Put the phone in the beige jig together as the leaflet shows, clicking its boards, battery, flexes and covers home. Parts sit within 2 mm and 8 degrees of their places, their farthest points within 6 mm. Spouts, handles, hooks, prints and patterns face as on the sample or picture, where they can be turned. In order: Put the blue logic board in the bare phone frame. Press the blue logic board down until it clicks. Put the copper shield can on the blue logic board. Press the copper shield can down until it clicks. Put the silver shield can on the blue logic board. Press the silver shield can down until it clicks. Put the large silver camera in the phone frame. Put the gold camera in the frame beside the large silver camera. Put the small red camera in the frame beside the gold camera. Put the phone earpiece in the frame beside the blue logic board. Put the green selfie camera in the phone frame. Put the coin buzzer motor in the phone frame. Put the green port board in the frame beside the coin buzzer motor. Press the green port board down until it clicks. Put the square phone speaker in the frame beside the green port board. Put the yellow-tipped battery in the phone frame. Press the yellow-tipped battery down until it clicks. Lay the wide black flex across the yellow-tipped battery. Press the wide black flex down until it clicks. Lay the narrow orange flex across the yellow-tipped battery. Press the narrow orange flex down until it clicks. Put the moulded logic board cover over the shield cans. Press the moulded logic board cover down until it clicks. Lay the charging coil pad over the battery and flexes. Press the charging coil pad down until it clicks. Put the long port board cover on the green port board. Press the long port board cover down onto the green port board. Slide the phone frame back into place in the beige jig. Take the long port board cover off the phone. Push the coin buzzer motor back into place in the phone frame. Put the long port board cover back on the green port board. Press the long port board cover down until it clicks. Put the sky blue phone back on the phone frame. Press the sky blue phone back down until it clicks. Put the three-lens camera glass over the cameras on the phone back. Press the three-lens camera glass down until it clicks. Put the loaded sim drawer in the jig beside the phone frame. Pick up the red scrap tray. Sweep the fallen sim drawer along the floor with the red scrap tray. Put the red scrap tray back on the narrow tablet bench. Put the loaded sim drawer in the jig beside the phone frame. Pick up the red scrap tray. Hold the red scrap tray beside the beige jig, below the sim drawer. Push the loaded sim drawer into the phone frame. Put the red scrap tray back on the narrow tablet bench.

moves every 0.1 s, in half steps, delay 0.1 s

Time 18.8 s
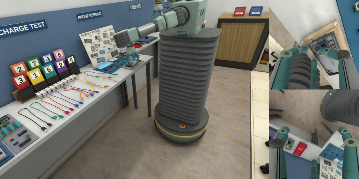C532 R553556646500600500446500416142t500418647i571541647m429541647e608518684 L486619537509599494416510554040t500524643i526485647m474485647e478551471

L513514491t500509505
L511500492t500510506
L508488493t500510506
L504480495t500509504
L502482499t500507503
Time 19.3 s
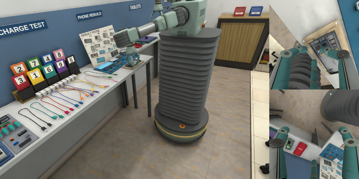C532 R552556646500600500446500416142t500418647i571541647m429541647e608518684 L487618536510599493417512554043t500529647i526485646m474485647e478550470

Lt500501500
Lt500495498
L502496499t500494497
hold
L502496499t500502499i503498500m497499500
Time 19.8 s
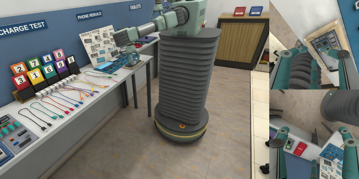C532 R553556646500600500446500416142t500418647i571541647m429541647e608518684 L487616536512599492417514554045t500531648i526485646m474485647e477549471

L502488499t500512500i510494500m490494500
L502478499t500520500i517490500m483490500
L502472499t500524500i522488500m478487500
L502474499t500526500i524486500m476486500
L502482499t500526500i524486500m476486500
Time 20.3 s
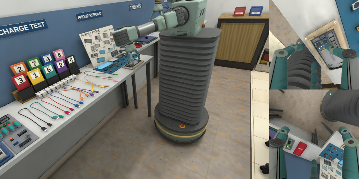C532 R552556646500600500446500416142t500418647i571541647m429541647e608518684 L487613536512599493417514554080t500549647i541476647m459476647e477548470

Lt500521500i523487499m478487499
L502496499t500514500m485492499
Lt500509499
Li502499500
hold
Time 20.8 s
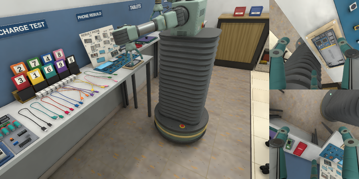C532 R552556646500600500446500416142t500418647i571541647m429541647e608518684 L487611536512599493417514554142t500580647i571459646m429459646e477547470

hold
hold
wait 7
L488500495501500502500t500493500i495503500m505503500
L477502492t500487500i489506500m511506500
L466502489t500488500i490506500m510506500
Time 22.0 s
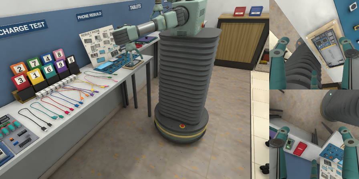C532 R552556646500600500446500416142t500418647i571541647m429541647e608518684 L487611536512599493417514554142t500581647i570460647m430460647e477547470

L466502489502500504500t500491500i490505500m510505500
L465504487t500494500i490506500m510505500
L465504487502500504500t500495500i490506500m510506500
L466504489502498504500t500495500i490506500m510506500
L466502489t500494500i490506500m510506500
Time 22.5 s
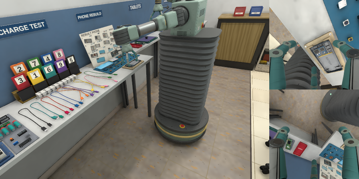C532 R552556646500600500446500416142t500418647i571541647m429541647e608518684 L479613533510599494417512554109t500565647i553469647m447469647e478546467

L466504489502500504500t500492500i490506500m510506500
L466504489t500492500i490506499m510506499
L466504489502500504500t500491500i490506494m510506494
L466502489502500504500t500491500i490506490m510506490
L466502489502500504500t500491500i489506488m511506488
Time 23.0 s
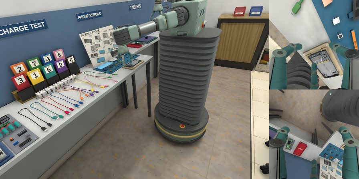C532 R552556646500600500446500416142t500418647i571541647m429541647e608518684 L470614531508600495416509554078t500554647i538478645m462478645e479545465

L465504490502500504500t500489495i490506491m510506491
L465504490t500488491i490506495m510506495
L466504489502500504500t500489488i491505498m509505498
L466502489502500504500t500488490i495503499m505503499
L466502489502500504500t500490494i496502500m504502500
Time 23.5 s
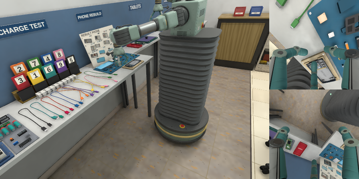C532 R552556646500600500446500416142t500418647i571541647m429541647e608518684 L462616529506600496416507554042t500536638i522487633m478487633e480545464

L466502489502500504500t500493498
L466504489t500495499
L465504487502500504500t500495500
L465504490502500504500t500495500
L465502490502500504500t500496499i497502498m503502498
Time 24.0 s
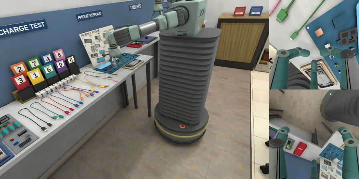C532 R552556646500600500446500416142t500418647i571541647m429541647e608518684 L453617526504600498416504554028t500524632i518489633m482489633e480545464

L466502489502500504500t500499500i499500500m500500499
L466502489i501500500m499500500
L466502489502500504500t500500501i501499501m499499501
L467502491502500504500
L472502490
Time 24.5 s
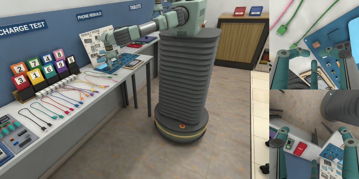C532 R552556646500600500446500416142t500418647i571541647m429541647e608518684 L444618523502600499416502554026t500521632i518490632m482490632e480546464

L483502493
hold
L500498500
hold
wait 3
L503508501
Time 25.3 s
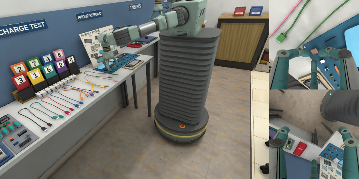C532 R552556646500600500446500416142t500418647i571541647m429541647e608518684 L440619522500600500416500554026t500521633i518489633m482489633e479546465

L503520501
L504524498
L502520499
L502510499501500502500
hold
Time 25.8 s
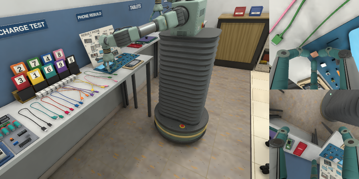C532 R552556646500600500446500416142t500418647i571541647m429541647e608518684 L440623522500600500416500554026t500521633i518489633m482489633e479548466

hold
hold
Lt500495500i496502500m503502500
Li496503500m504503500
Lt500495500i496503500m504503500
Lt500496500i496503500m504503500
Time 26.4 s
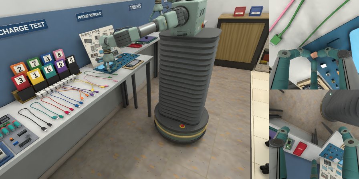C532 R552556646500600500446500416142t500418647i571541647m429541647e608518684 L440624522500600500416500554022t500519633i516490633m483490633e479548465

Lt500501500i499500500m501500500
Lt500499498i497502498m503502498
hold
Lt500497499i496502498m504502498
hold
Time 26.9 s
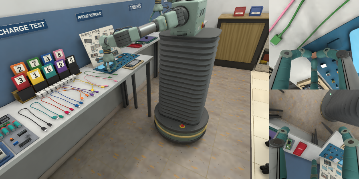C532 R552556646500600500446500416142t500418647i571541647m429541647e608518684 L440624522500600500416500554015t500515632i514493633m486493633e479548465

hold
hold
L502494499
L502492499i496502497
L502486499
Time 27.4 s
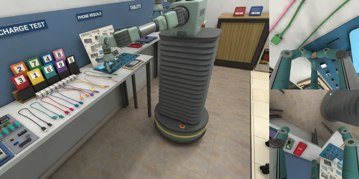C532 R552556646500600500446500416142t500418647i571541647m429541647e608518684 L440624522500600500416500554014t500515633i513493633m486493633e479548465

L503480501
L503476501
L502476499
L502482499
hold
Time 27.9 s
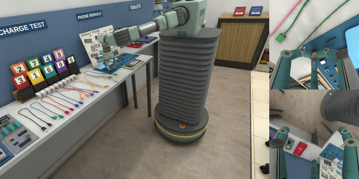C532 R552556646500600500446500416142t500418647i571541647m429541647e608518684 L440620522500600500416500554014t500515633i513493633m486493633e479547465

hold
hold
L516496505
L535494510499500498500
L558490518
L575490525498500496500
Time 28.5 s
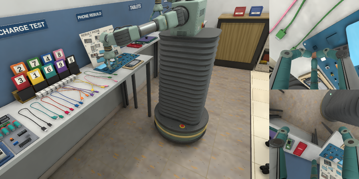C532 R552556646500600500446500416142t500418647i571541647m429541647e608518684 L444619523500600500416500554014t500515633i513493633m486493633e480546464

L592490531498500496500
L603494535497500495500
L609498536497500495500
L608504534497500495500
L600508532497500495500
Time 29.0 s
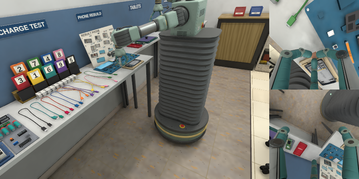C532 R552556646500600500446500416142t500418647i571541647m429541647e608518684 L463618530503600498416503554014t500515633i513493633m486493633e480547464

L586510528
L566508521498500496500
L547506515
L527502508
hold
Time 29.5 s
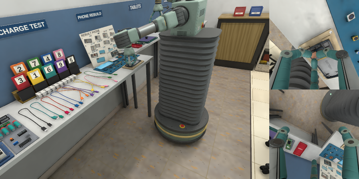C532 R552556646500600500446500416142t500418647i571541647m429541647e608518684 L482620537506600496416507554014t500515633i513493633m486493633e479551469

hold
hold
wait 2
Lt500498498i497501498
hold
hold
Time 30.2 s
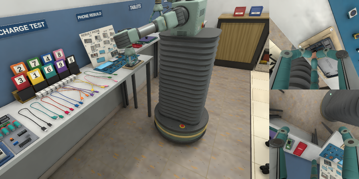C532 R552556646500600500446500416142t500418647i571541647m429541647e608518684 L483620537506600496416507554015t500515632i513493633m486493633e478551469

L502504499
L502510499
L502512499
L500508500
hold
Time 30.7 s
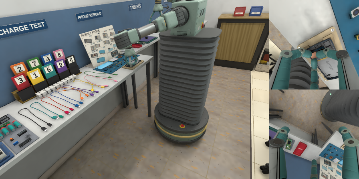C532 R552556646500600500446500416142t500418647i571541647m429541647e608518684 L483622537506600496416507554015t500515632i514493633m486493633e479552469

L502500499
hold
hold
Lt500499499i498501499m502501499
Lt500499500i500500501m501500500
Lt500502500i501499500m499499500
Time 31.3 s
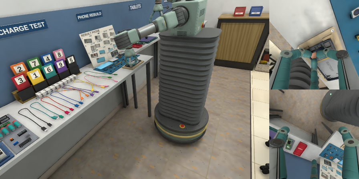C532 R552556646500600500446500416142t500418647i571541647m429541647e608518684 L483623537506600496416507554015t500515632i514492633m486492633e479553469

Lt500503500i503498500m497498500
Lt500505500i504498500m496498500
Li504498500m496498500
Li503498500
Li503498500
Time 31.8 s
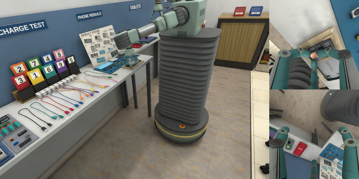C532 R552556646500600500446500416142t500418647i571541647m429541647e608518684 L483623537506600496416507554024t500520632i517491632m482490633e479553469

L502494499501500502500
L502484499503500505500
L504476498504500507500
L504470498507500508500i500500501
L504474498507500508500i499500500
Lt500501501
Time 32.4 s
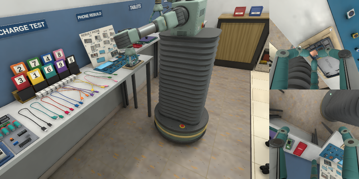C532 R552556646500600500446500416142t500418647i571541647m429541647e608518684 L483620537503600498416503554026t500520632i519489633m482490633e479551468

hold
hold
hold
hold
L505484497499500498500t500504500i503498500m497498500
L511474492496500497500t500512501i511494502m489494502
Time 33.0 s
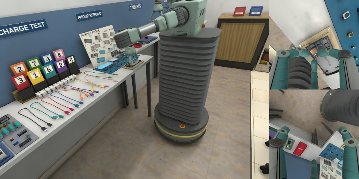C532 R552556646500600500446500416142t500418647i571541647m429541647e608518684 L483618537500600500416500554026t500521633i518489633m482490633e479550467

L522474486494500494500t500514506i518490511m483490511
L534486479492500489500t500520513i518490513m483490513
L540496473492500486500t500514512m488493510
L540502473492500486500
L530508479494500489500
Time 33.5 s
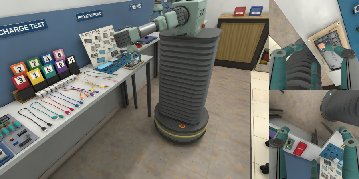C532 R552556646500600500446500416142t500418647i571541647m429541647e608518684 L489614533507600495416509554073t500544646i539477646m461478646e479549466

L518512488494500494500i500500501
L511516494
L505516497499500498500
L504516498
L504518498t500501500
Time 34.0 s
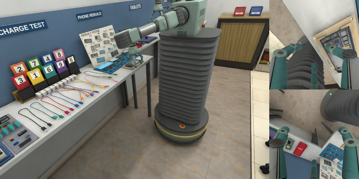C532 R552556646500600500446500416142t500418647i571541647m429541647e608518684 L492617531511599493417513554074t500544646i539477647m461478647e480550465

L504524495
L504526495t500502501
Lt500504502
Lt500505502
L506510494t500506503
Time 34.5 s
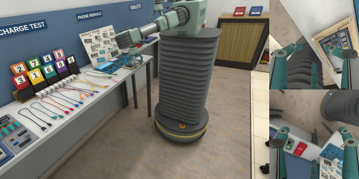C532 R553556646500600500446500416142t500418647i571541647m429541647e608518684 L492618531508600495416510554072t500541645i539477647m461478647e481551464

L506498494t500507503
L504486495t500507503
L504480498t500507502
L502482499
Lt500499499
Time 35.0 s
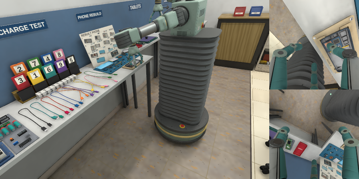C532 R552556646500600500446500416142t500418647i571541647m429541647e608518684 L492616530511599493417513554077t500549648i539477647m461478647e480550465

Lt500496499
L502496499t500496499
hold
L498496501t500496497i496502497m504502497
L491490500t500491492i490506488m511506488
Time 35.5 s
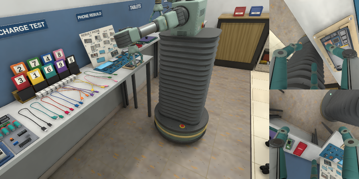C532 R553556646500600500446500416142t500418647i571541647m429541647e608518684 L493615530512599493417514554075t500545647i539477647m461478647e480549465

L478484501501500502500t500488488i489506486m511506486
L451488502503502505500t500489489i491506490m509505490
L425498505504504507500t500491493i491505496m509505496
L401506506504504507500i491505499m509505499
L389510506507506508500
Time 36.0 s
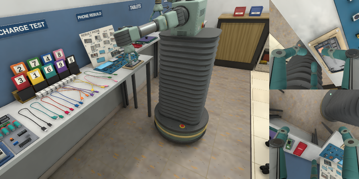C532 R553556646500600500446500416142t500418647i571541647m429541647e608518684 L482614531509599494417511555040t500529633i524486633m476486633e480548465

L383512507508506510500t500497500i495503500m505503500
L385514506506506511500t500495500i496502500m504502500
L394512506505504509500t500493500e488496527
L409512504505504509500
L431508504t500498500
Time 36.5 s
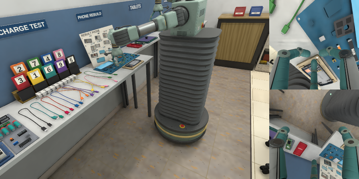C532 R552556646500600500446500416142t500418647i571541647m429541647e608518684 L455618533503600498419504559024t500522633i517490633m484490633e478547468

L451504502503502505500t500499499i497502498m503502498
L474500503t500498500i500501500m500501500
L491498500m499500500
Li501499501
hold
hold
